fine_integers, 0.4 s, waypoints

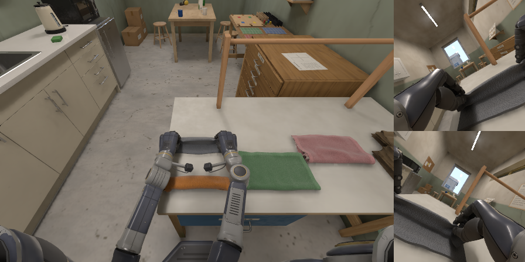R 570 -98 850, 69 16 -71, 72 0 69, 1, tips 16 34 125, 23 50 126, 3 50 127, -12 47 121, -28 49 109. L 568 87 850, 69 -15 -71, -72 0 -70, 1, tips 16 -35 125, 20 -51 126, 3 -50 127, -13 -47 121, -28 -49 109. Base. Head 0 48. Camera 111 0 1415, 67 0 -74, 0 -100 0
56958,-9758,84988,17580,18728,8755,82,1578,3444,12513,2289,5035,12573,282,5016,12704,-1233,4683,12132,-2781,4916,10918,56770,8721,84988,-17569,18655,-8737,53,1588,-3532,12498,2044,-5133,12578,271,-5038,12693,-1280,-4694,12150,-2769,-4898,10922,0,0,0,1,8376

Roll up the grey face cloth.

56358,-9758,84588,17582,18721,8759,0,1725,5934,11534,1942,3491,11937,444,4165,12213,-1233,4681,12133,-2783,4961,10914,55770,8921,84588,-17561,18647,-8761,0,1760,-5995,11544,1939,-3492,11947,440,-4131,12180,-1278,-4682,12146,-2760,-4843,10917,-10,27,-3,12,8382
